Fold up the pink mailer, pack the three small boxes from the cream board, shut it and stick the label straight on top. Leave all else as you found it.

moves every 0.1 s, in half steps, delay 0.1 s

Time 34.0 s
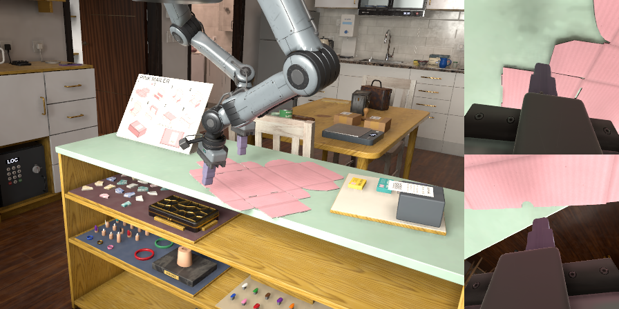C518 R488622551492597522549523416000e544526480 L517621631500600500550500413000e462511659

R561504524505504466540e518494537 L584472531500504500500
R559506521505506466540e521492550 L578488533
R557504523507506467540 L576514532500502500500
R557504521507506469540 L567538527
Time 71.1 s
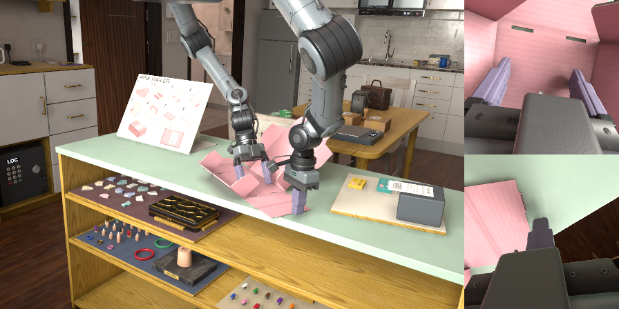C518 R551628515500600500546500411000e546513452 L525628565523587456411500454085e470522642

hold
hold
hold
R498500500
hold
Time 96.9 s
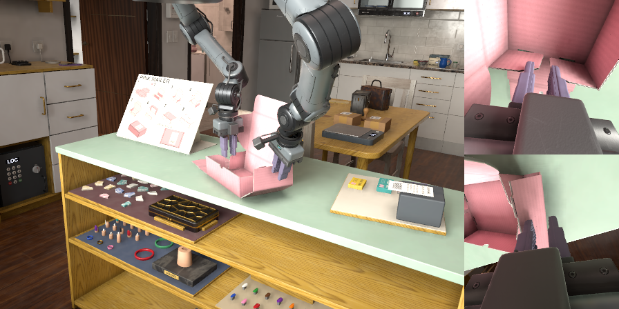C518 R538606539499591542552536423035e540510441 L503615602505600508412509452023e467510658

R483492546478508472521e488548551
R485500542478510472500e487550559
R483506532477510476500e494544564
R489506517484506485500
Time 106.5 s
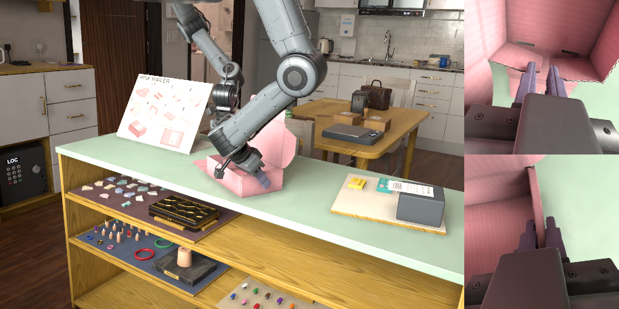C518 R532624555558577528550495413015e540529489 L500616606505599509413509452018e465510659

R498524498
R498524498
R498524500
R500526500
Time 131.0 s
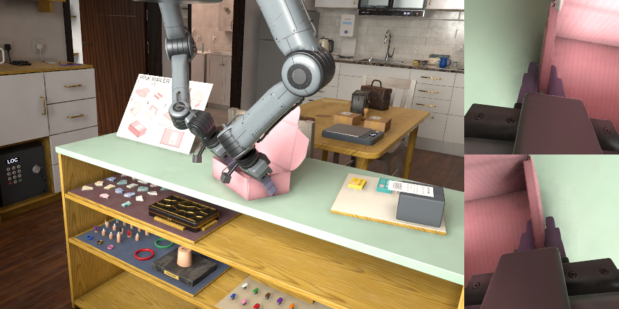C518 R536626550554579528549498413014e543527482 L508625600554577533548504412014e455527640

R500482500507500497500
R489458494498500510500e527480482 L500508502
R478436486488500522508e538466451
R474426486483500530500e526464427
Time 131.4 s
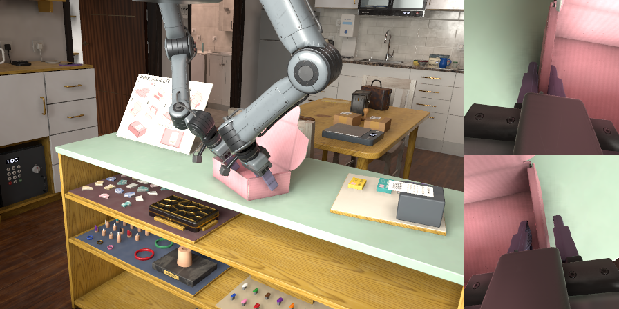C518 R534617549548584527549500413042e548523476 L508626600553578533548504412014e455527640

R474426484485496530500
R490436476495484517500
R507452469505470507500
R522470465510464502500
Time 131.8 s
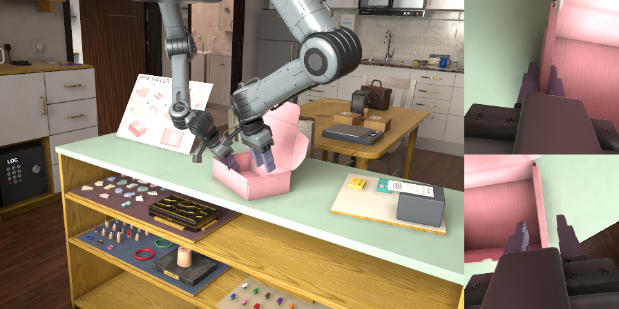C518 R531603544532591527559503419042e551514459 L508626600554578533548504412014e455527640

R530482462512464502500
R535490461512466502500
R539494460512466502500
R536496461512464502500e519434456
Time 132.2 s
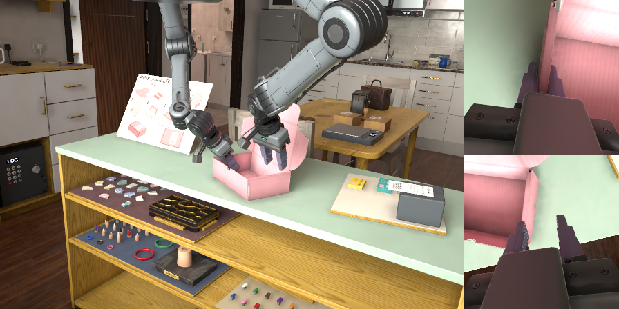C518 R539601536522588542578510438042e555500445 L508626600553578533548504412014e455527640

R540496462510464502500
R545496471510464502500
R548498477512464504500
R550500494512466504500
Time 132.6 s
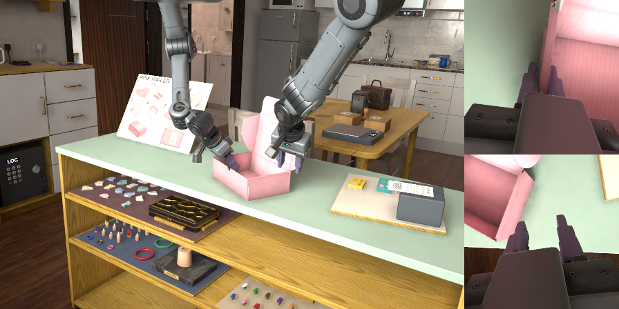C518 R548600530507584553592516463042e558488439 L508626600553578533548504412014e455527640

R551502508510466502500
R550504520510464502500
R549504524510464502500
R544502527512464502500
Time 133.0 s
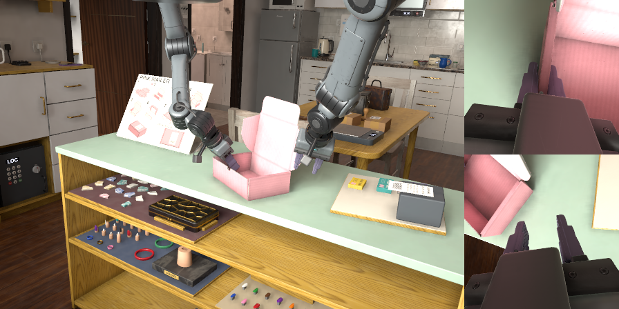C518 R559600533491580559598519490042e562486443 L508626600553578533548504412014e455527640

R546502528512466502500
R546504528510466502500
R544504529510464502500e535506562
R535504536510464502500
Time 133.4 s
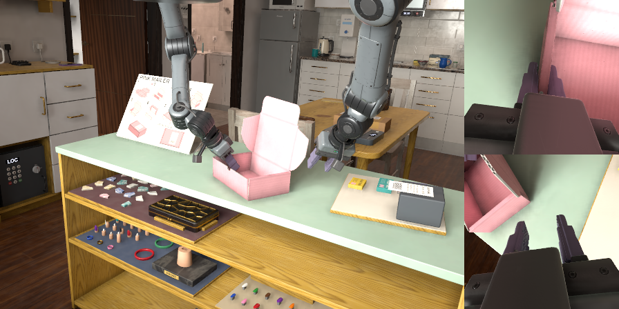C518 R569601540473574561596520518042e569488454 L508626600553578533548504412014e455527640

R526502543510466502500
R505502545510466502500
R491502545510468502500
R482502538506478501500
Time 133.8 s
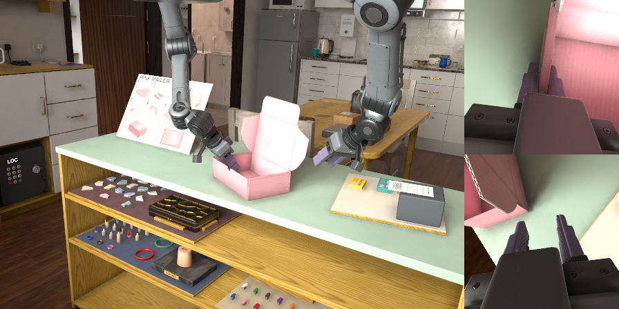C518 R571601550457569558588519544042e574491469 L508626600553578533548504412014e455527640

R482502527502490500500
R482502522
R481500519
R477500504
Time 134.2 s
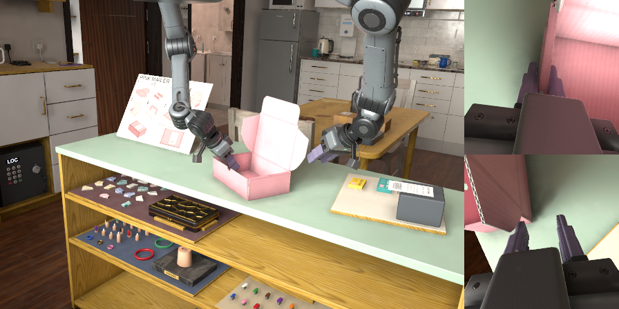C518 R567601556454568557586518548042e574492474 L508626600553578533548504412014e455527640

R471498489
R462496484
R455492487
R452492496
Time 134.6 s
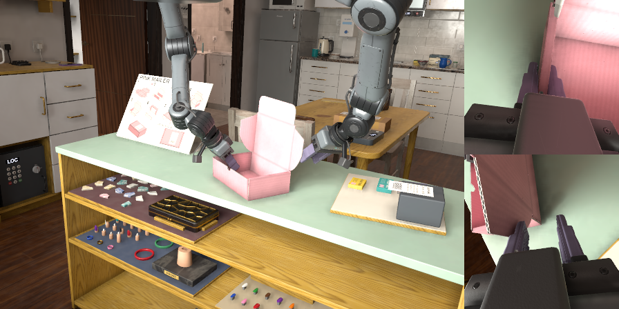C518 R560600553454569557586518548041e573492468 L508625600554578533548504412014e455527640

R450494508e499498492
R452496519
R459496528
R461496544
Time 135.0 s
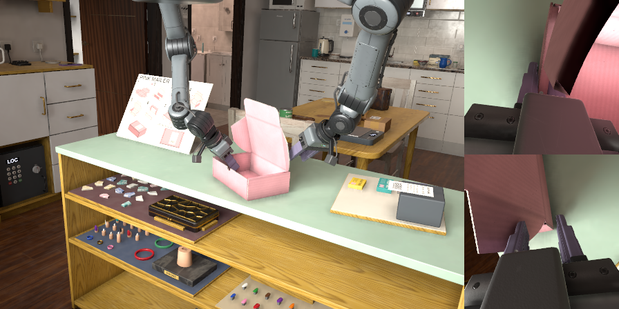C518 R552599555455569556586518548041e573492468 L508625600554578533548504412014e455527640

R461498557502500502481
R472500550
R477506541502500502471
R477508533
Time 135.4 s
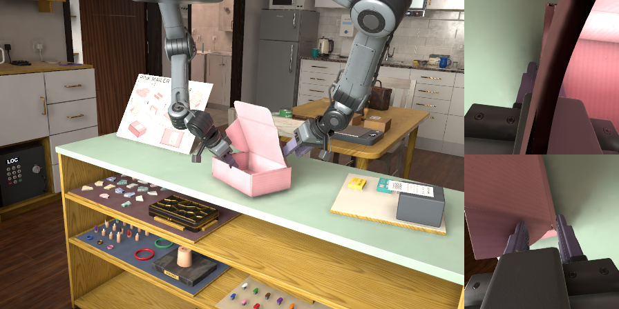C518 R550599561453569555585519548031e574493472 L507626602552578535551505414016e454527640

hold
hold
R481504519502502500530
R481504517
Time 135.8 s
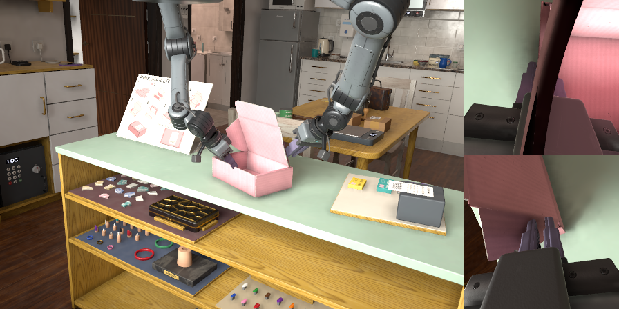C518 R550599563454569556586519548011e574494473 L507626602551578537551507414017e455527640

hold
hold
hold
hold
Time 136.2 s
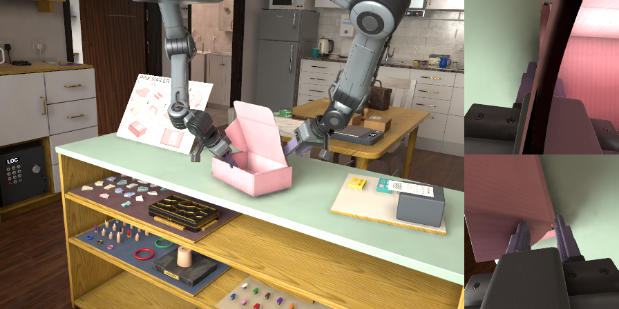C518 R551599563454569556586518548039e574494473 L507626602553578534549505413016e454527641

R474506510
R483502489
R495498467
R508494451502502500500
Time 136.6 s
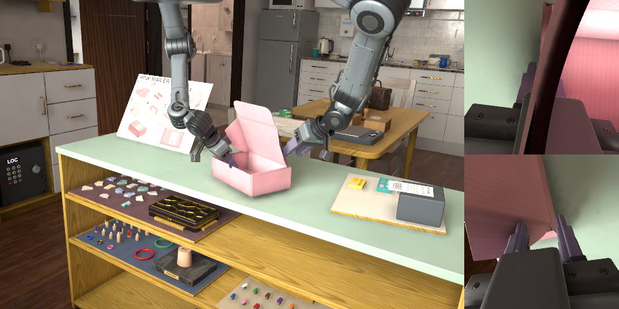C518 R551598559453569556585519548041e573493470 L507625601554578533548504412015e455527641

R516490450
R514496466
R506500487
hold
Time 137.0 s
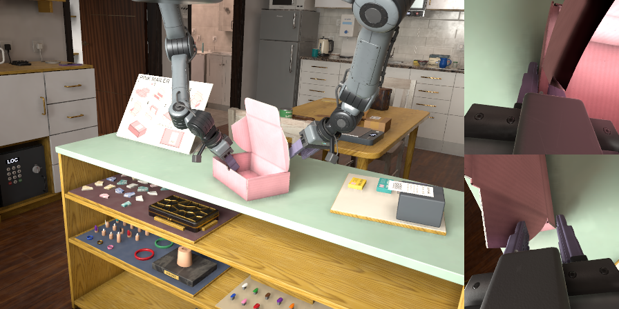C518 R553597552454568557586518548041e573490464 L508625599553578532547504412014e455527640

hold
R515510496506500491500e500496498
R528518492509502481500
R534522489511502480500
R530520491511502481500
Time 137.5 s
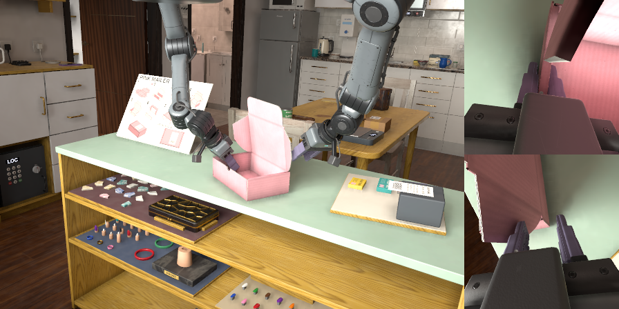C518 R557600551460569560587509548041e572491463 L508625599553578532547504412014e455527640

R519512495506502487500
hold
hold
hold
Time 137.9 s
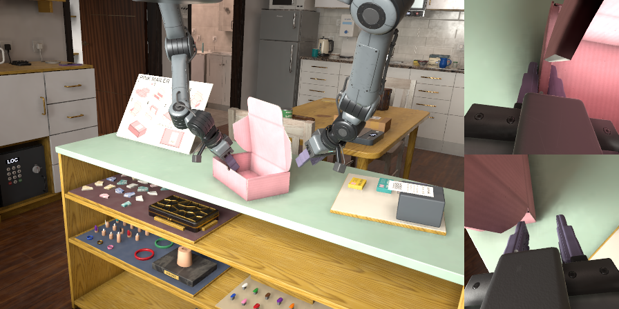C518 R560602550466570563588500547041e571491462 L508625599553578532547504412014e455527640

hold
hold
R502500502
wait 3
R485506496
